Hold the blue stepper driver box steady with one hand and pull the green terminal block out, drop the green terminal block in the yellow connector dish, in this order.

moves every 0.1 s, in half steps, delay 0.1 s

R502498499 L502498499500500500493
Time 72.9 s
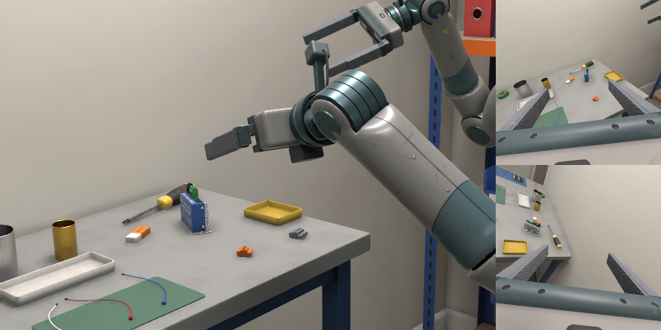C515 R534559693408536486471461587128e638604724 L500570544457536583589501546128e592596462

R491506485499500498500 L498500515497500499500
R476520463495500496500 L487506540493502497488
R455536441493500492500 L477512570490502495500
R441548421489500490500 L467518592484504493489
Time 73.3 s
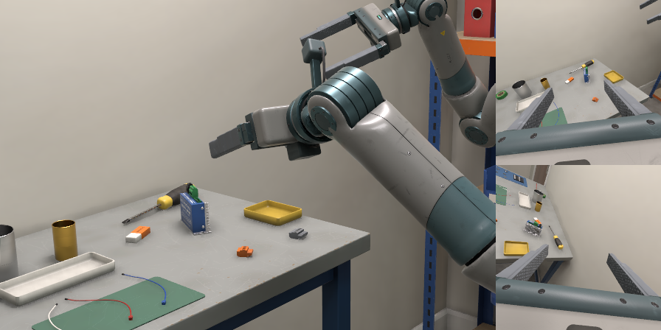C515 R530562688409538485470463588128e635605723 L498571549458539582589501545110e588595465

R432554410488500488500 L463518606481504492500
R431556404488500488500 L462518611480504491489
R429556401488500488500 L460518613480504491500
R429556398488500488500 L460518613480504491489
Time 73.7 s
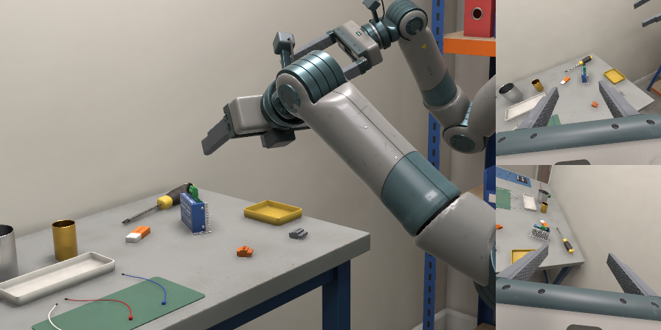C515 R518571674411543483469471590128e622607717 L491575567463550578591501542088e576590477

R429556398487500487500 L460516613480504491500e430458601
R429556398487500487500 L462516611479504492488
R429554398487500487500 L463516613479504492500
R429554398488500488500e430530402 L462518611479504492489
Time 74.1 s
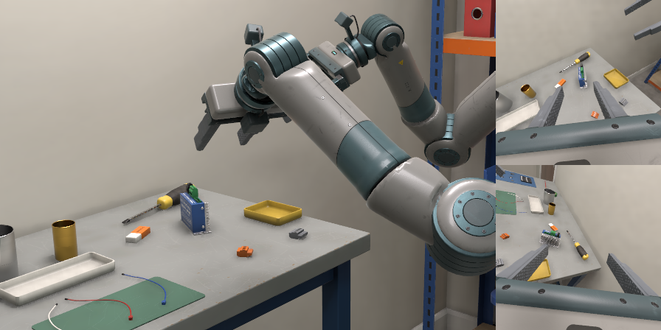C515 R506581658415549480467480592128e608612704 L484578586468560573592501540065e565582494

R429556401488500488500 L462520611479504492500
R429560401488500488500 L461524610480504493496
R429562405488500488500 L463530606481504492500
R430566411488500488500 L466538599481504492500
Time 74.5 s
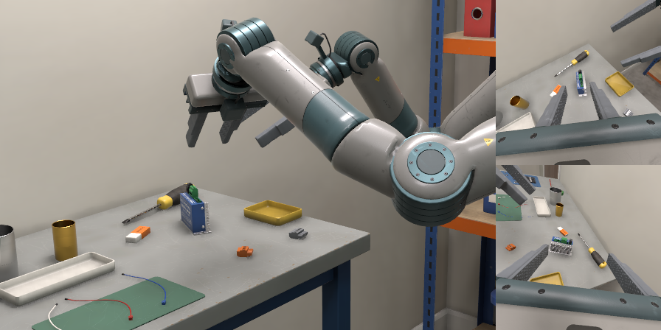C515 R493591642418553477466489593128e598616689 L478583605473570566593501537050e557571512

R435564423488500488500 L471544587481502492500
R441564437489500490500 L476550573483502494500
R451556450490500492500 L481550554485502495500
R460550464491500493500 L488548538489502497500
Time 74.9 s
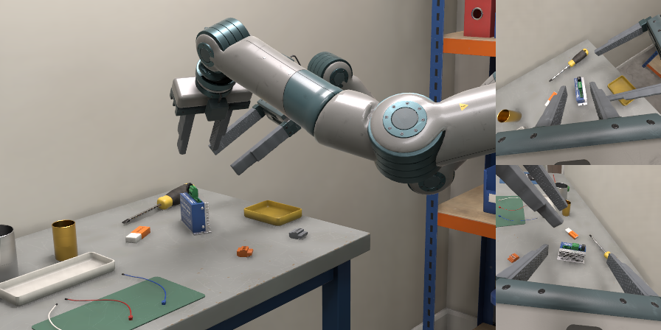C515 R482602631422556473466497594128e593618678 L473591618478577559594500535050e554563530

R473536479 L492534521492500498500
R486520488 L499520510
R497506495
hold
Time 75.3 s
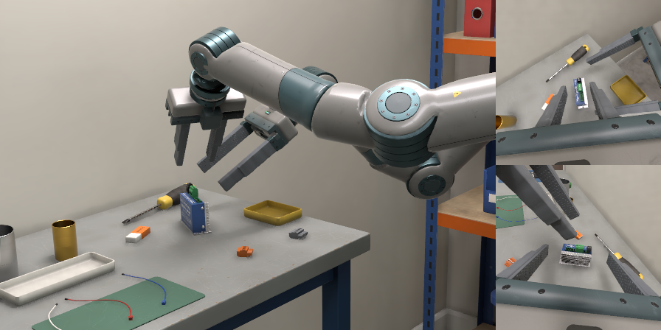C515 R479606629423557472466500594128e593619675 L472596621479580557594500535050e554561535

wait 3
R503496498
R503494498 L505496497
hold
hold
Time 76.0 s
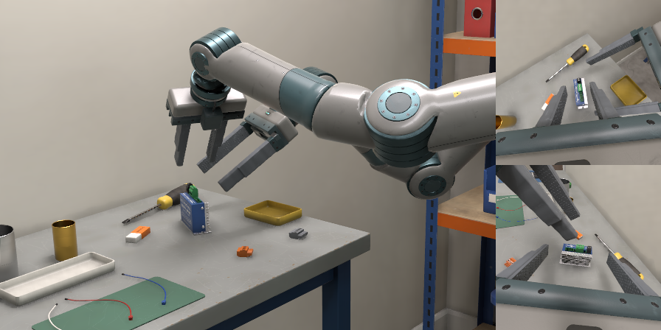C515 R479606628423557472466500594128e593619675 L472595621479580557594500535050e554561535

hold
R501502497 L502500499
R491520493 L500518507
R481544488500500500491 L497538518500500500492
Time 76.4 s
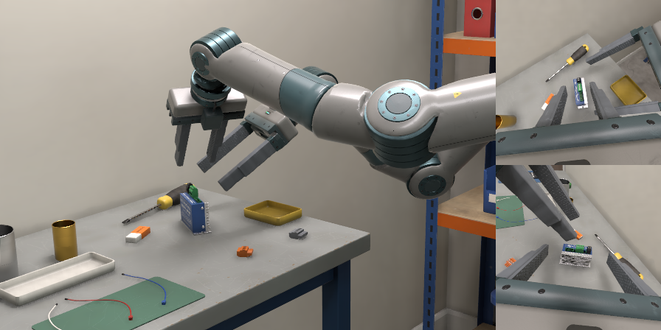C515 R478607628423557472466500594128e593619675 L472596622479580557594500535050e555561535

R472560484 L494556525
R464566482500500500481e500512469 L493562523500500500487
R461556481 L495558519
R462546483500500500494 L498550513501500502496
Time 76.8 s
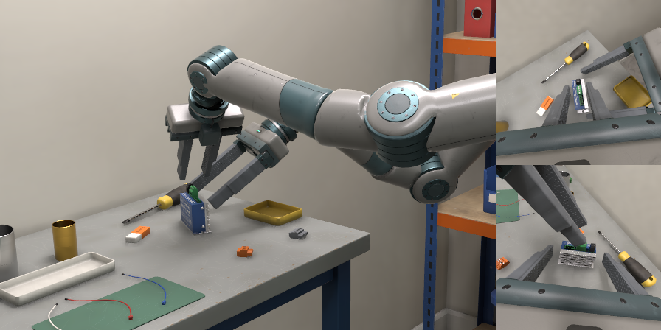C515 R473617626423558472465500594108e593621671 L471606626479580557594500535036e556563541

R468532486 L500540507
R476524487 L500530504
R486514492 L501518502
hold
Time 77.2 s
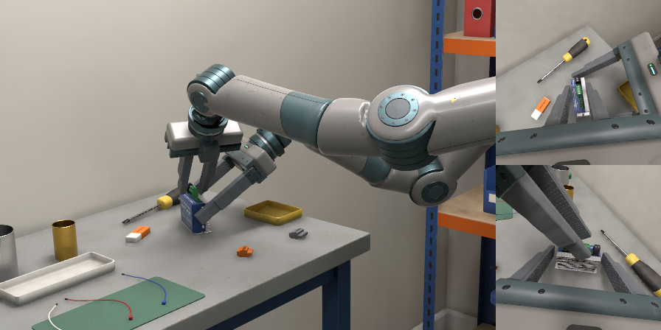C515 R468622624423558471465500594102e592621669 L470612627479579557594500534032e557565544

hold
R503498498501500502460
R503498498501500502460
R502498496500500500460
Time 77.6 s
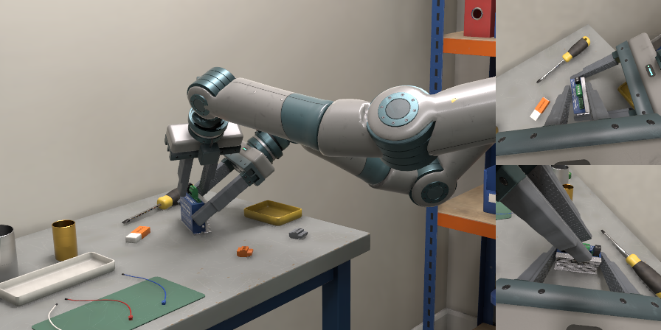C515 R467623624423557472466500594080e592621668 L470612627479579557594500534032e557565544

R501498497500500500490
R501498497500500500490
R502498499500500500490
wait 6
L506496499
hold
hold
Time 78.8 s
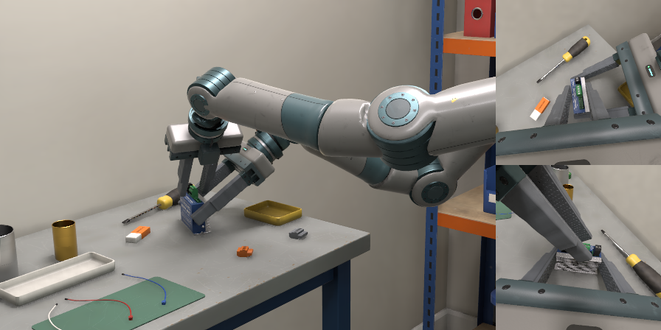C515 R467623624423557472466500594080e592621668 L470612627479579557594500534032e557565544

hold
R502500499 L503498498500500500487
R502502499 L503498498500500500468
L503498498
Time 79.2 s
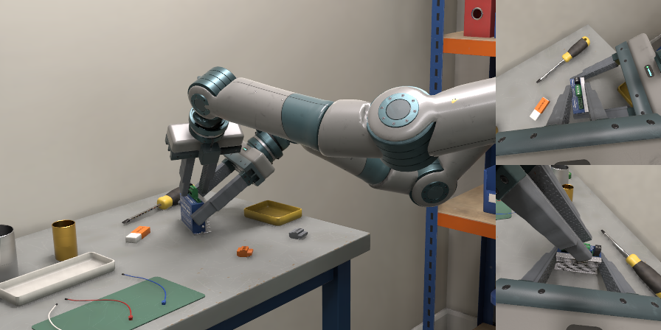C515 R467623624423557472466500594080e592621668 L470612627479580557594500534012e557565544

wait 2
R501504497
R501506497 L503494498
R502508499 L503490498
R502510499 L503484498
R502512499 L503476498
L503464498
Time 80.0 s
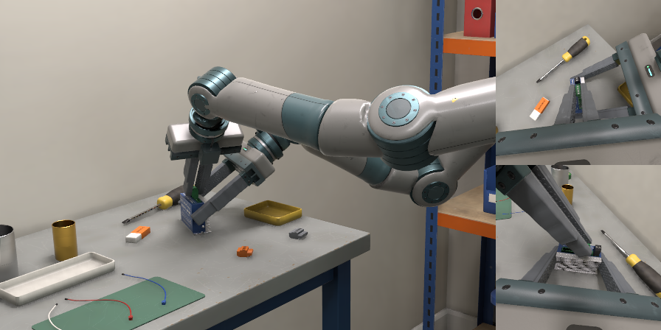C515 R467623624423557472466500594080e592621669 L470612627479580557594500534012e557565544

R502510499 L503454498
R503506498 L505442497
R503506498 L505438497503500501500
L505468492
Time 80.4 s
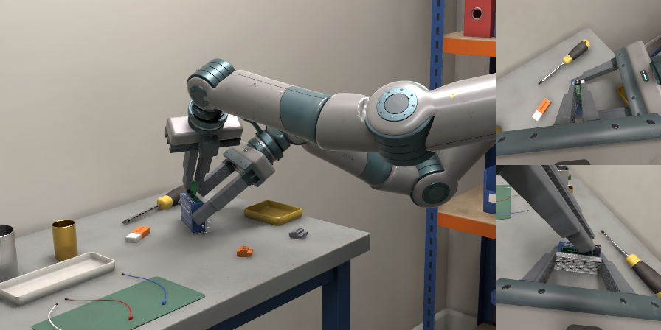C515 R467623624423557472466500594080e592621669 L470606628479580557594501534012e556562543

hold
hold
hold
L503498498
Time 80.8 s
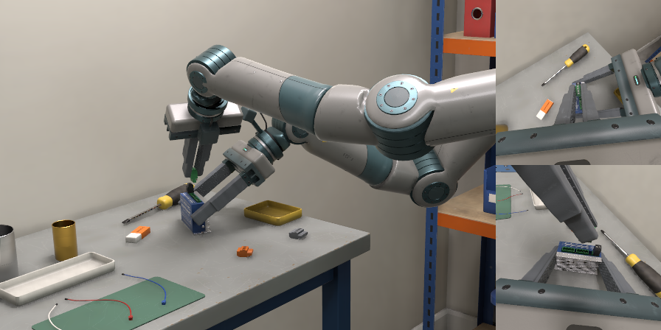C515 R467623624423557472466500594080e592621668 L470603627479580557594500535012e556561543

hold
R502500496502500499524
R502498496 L506496499e503504510
R501494497 L511496498
L514496501
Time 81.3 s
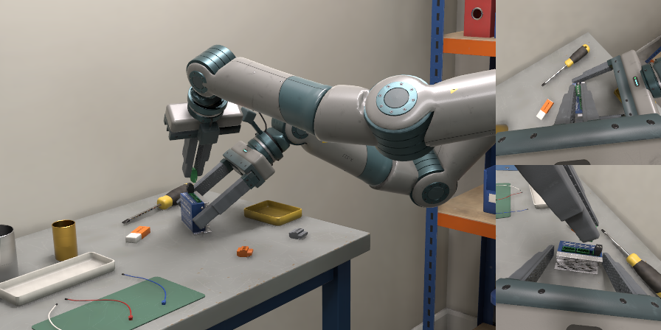C515 R467623624423557472466500594104e592621668 L471603627479580557594500535012e556562543

R511486503500500500506 L514494501
R526474508 L512494500
R542458524500500500511 L512494500
R553444545 L512496500
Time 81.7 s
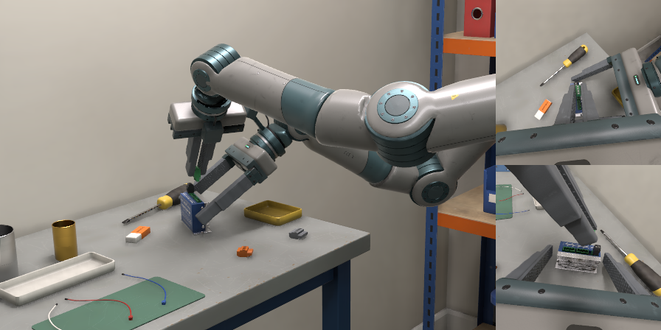C515 R470620625423557472466500594121e593621670 L472603628479580557594500535012e556563542

R549442571500500500504 L514496501
R534452596 L514496501
R518464611e516478574 L520494502
R507474613e516476570 L528492504
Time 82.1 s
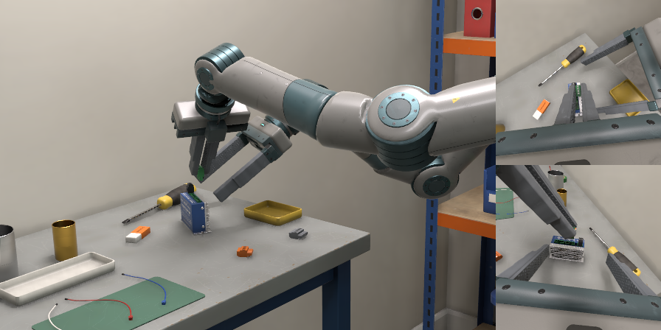C515 R477612639423557472466500594125e597619682 L474602628479580557594500535012e556565541

R502478601e513476560 L553494510
R501482588e510476552 L583496518
R500484566e507482538 L609504523
R500490539500500500500 L624510528
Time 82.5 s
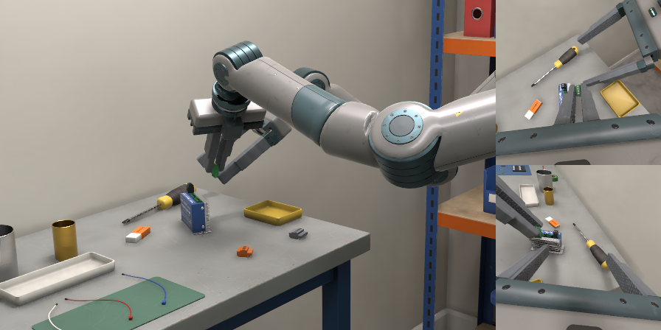C515 R477609655423557472466500594125e599615691 L485602631478580556594501535012e558573535

L621524527
L611540526
L591556520
L567566514
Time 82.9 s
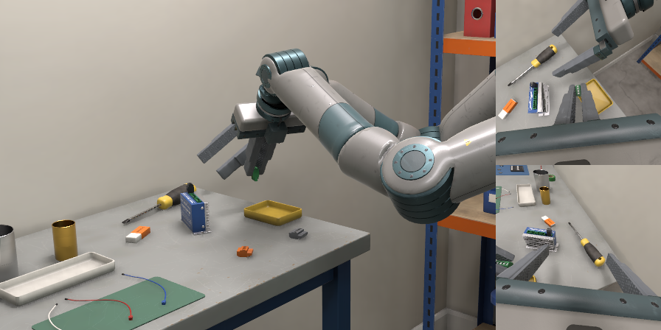C515 R477609657423557472466500594125e599615692 L503608635478580557594501535012e562584530

L542566508
L524560504500502500500e523540503
L512544500500502500500
R503498498 L506526499
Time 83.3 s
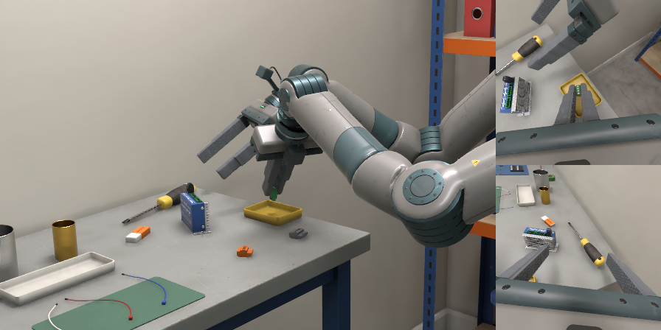C515 R477609657423557472466500594125e599615692 L508618636479580557594500534012e565591530

L503510498
hold
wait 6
L502508499
L501516497
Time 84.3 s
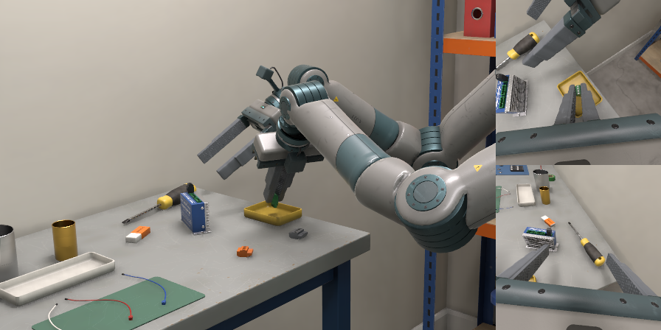C515 R477609657423557472466500594125e599615692 L508620636479580557594500534012e566592530

L502522499
L501518497500500500517
hold
hold
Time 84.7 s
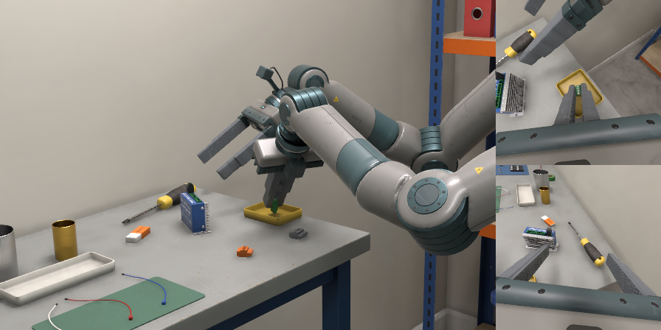C515 R477609657423558472466500594125e599615692 L508623636480580557594500534029e567593530

hold
L503496498
L504478495
L505456490501500502506
L509428483
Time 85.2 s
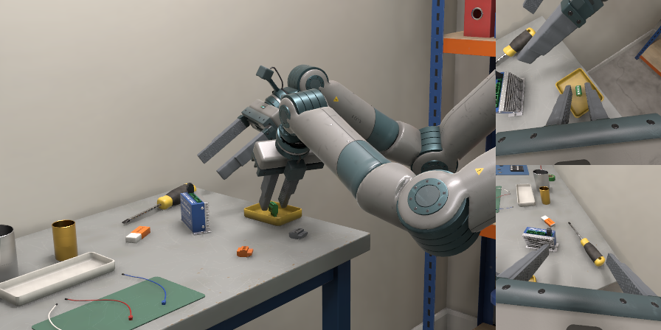C515 R477609657423557472466500594125e599615692 L508622636480580557594500534032e566592529

L511412475500500500508
L514404468
L514408466500500500506
L513418467e484470481
